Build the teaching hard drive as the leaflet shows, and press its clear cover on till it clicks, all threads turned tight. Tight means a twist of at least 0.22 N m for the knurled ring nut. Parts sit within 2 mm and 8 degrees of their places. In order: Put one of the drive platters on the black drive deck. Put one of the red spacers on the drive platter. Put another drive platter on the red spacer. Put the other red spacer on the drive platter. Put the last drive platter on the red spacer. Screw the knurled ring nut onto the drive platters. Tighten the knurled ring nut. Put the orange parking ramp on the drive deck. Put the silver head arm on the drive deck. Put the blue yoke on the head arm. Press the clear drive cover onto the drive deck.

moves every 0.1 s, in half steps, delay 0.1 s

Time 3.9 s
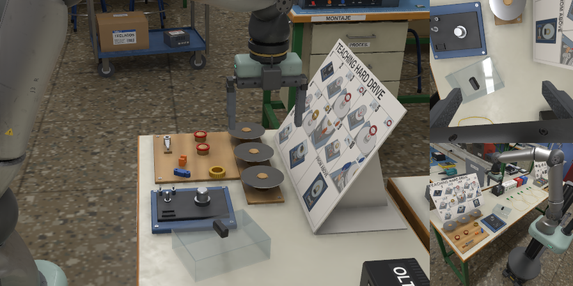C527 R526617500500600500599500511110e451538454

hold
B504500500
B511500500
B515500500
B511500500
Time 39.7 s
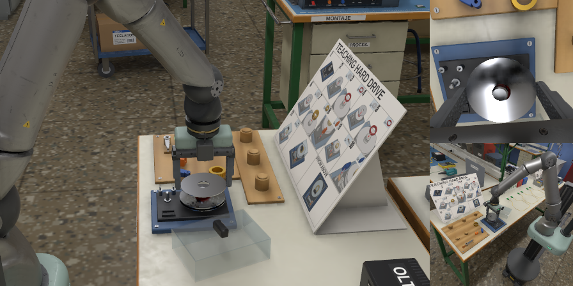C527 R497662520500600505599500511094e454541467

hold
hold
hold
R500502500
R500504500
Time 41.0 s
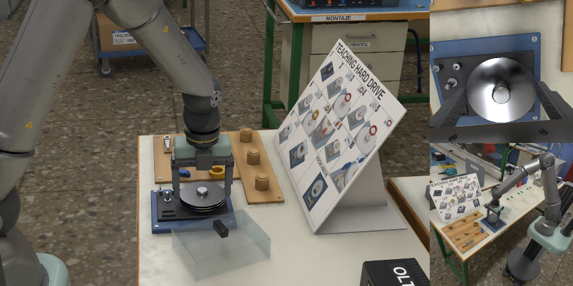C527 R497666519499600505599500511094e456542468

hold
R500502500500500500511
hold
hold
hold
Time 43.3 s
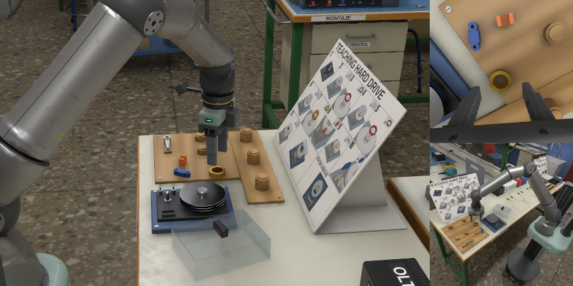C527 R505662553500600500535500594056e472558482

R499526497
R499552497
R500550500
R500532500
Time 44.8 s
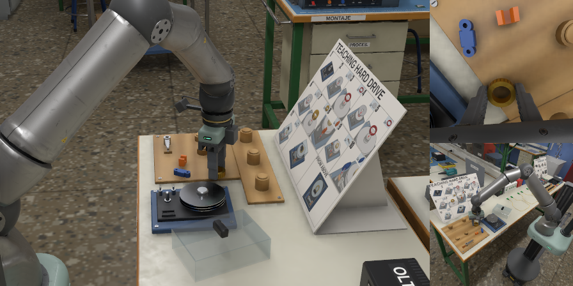C527 R505673553500600500535500594037e474562485

R500464500
R500444500
R499438497500496500500
R495454479500480500500
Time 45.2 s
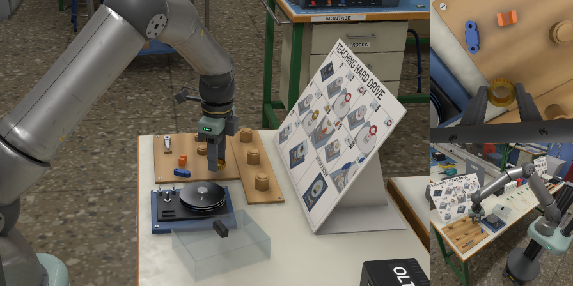C527 R505666553500600500535500593037e472559483

R491480460499460502500
R487494442499440502500
R483496427500426500500
R480498420500420500500
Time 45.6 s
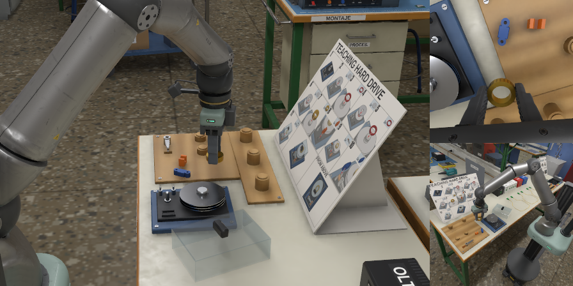C527 R503659544500600500507500600037e470553475

R481500418500416500500
R483502424500420500500e496482433
R483504431500428500500
R489508447499446502500
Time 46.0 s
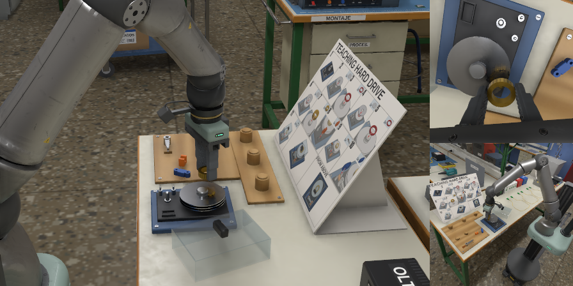C527 R499659527500600501447500585037e468547459

R492510467497464501500
R497506485498482499500
R498502495500496500500
hold
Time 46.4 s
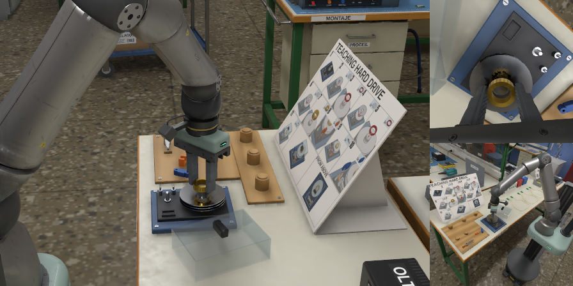C527 R497661518500600500424500565037e468546453

hold
hold
R500502500
hold
R499506497
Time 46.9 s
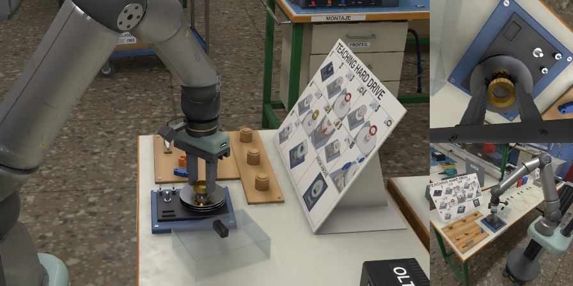C527 R497661518500600500424500565037e468546453

R499510497
R500512500
R500510500
hold
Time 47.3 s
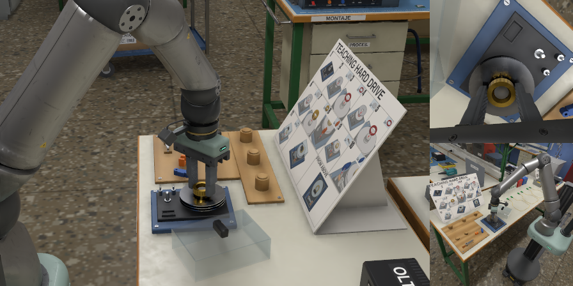C527 R497663518500600500424500566037e469547454

R498502499
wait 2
R500502500500548500500
R499502502500596500500
R499502502500612500500
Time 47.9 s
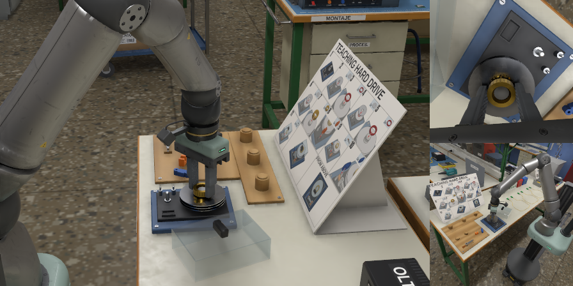C527 R497663518500600500435500576037e468547455

R500502500500614500500
R500502500500614500500
R500502500500614500500
R500502500500614500500
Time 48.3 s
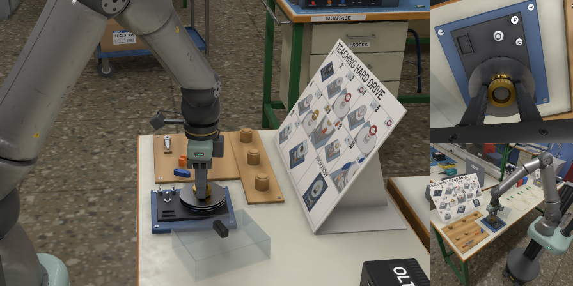C527 R497663518500600500505500600037e462544462

R500502500500612500500
R500502500500612500500e484496519
R500502500500614500500
R500502500500614500500
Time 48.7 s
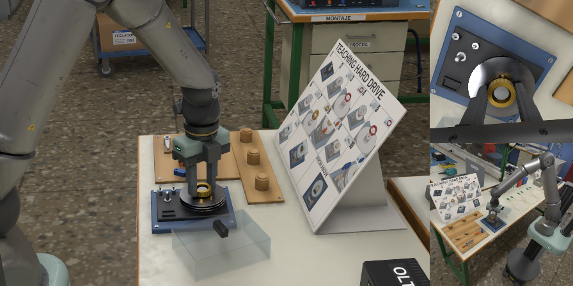C527 R497663519500600500586500551037e457542467

R501502498500612500500
R501502498500612500500
R501502498500614500500
R501502498500614500500
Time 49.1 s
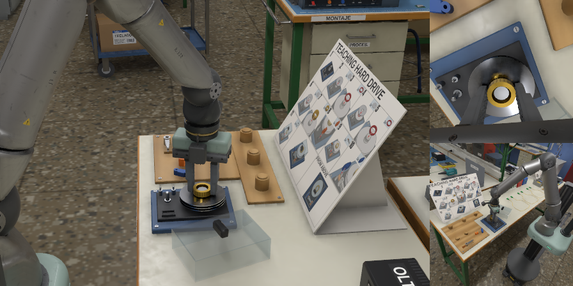C527 R497663519500600500597500478037e453541472

R501502498500612500500
R501502498500612500500
R499502497500614500500e487500516
R499502497500614500500
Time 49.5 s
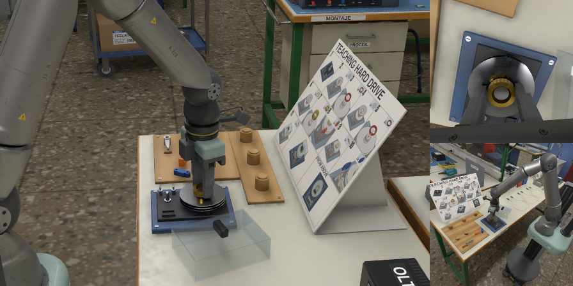C527 R498664519500600500536500407037e449541476

R498502499500612500500
R498502499500612500500
R498502499500614500500
R498502499500614500500
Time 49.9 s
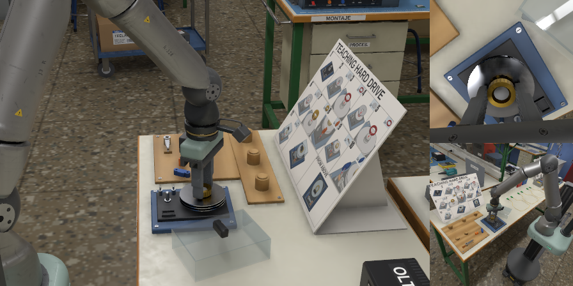C527 R498664518500600500451500413037e445541481

R498502499500612500500
R498502499500612500500
R498502499500612500500e486504520
R498502499500612500500
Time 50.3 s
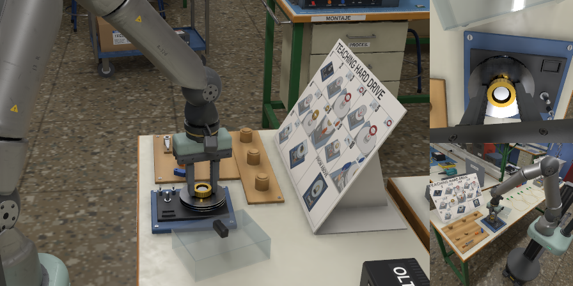C527 R497664518500600500402500482037e440542486

R498502499500614500500
R499502502500614500500
R500502500500604500500
R500502500500564500500
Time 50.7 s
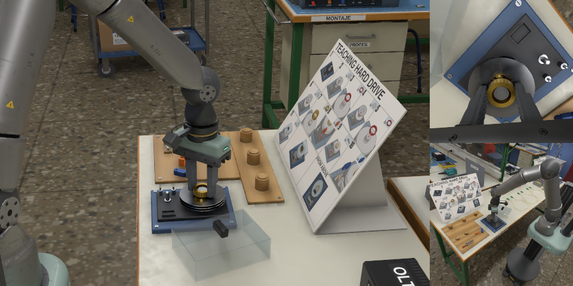C527 R497664518500600500423500564037e436544491

R500502500500522500500
hold
hold
R500502500500498500513
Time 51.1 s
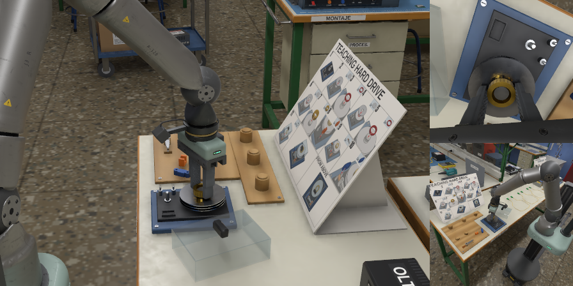C527 R497664518500600500444500583037e434544493

hold
hold
hold
R500500500500474500500
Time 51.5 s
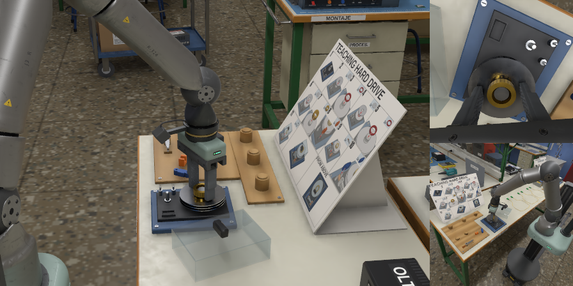C527 R497664518500600500444500583050e434545493

R502500501500428500500
R502500501500396500500
R500500500500388500500
R500498500500388500500
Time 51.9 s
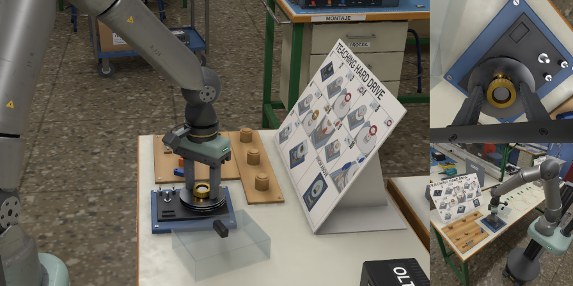C527 R497664518500600500412500548050e437544490

R500498500500388500500
R500500500500388500500
R500500500500386500500
R500500500500388500500
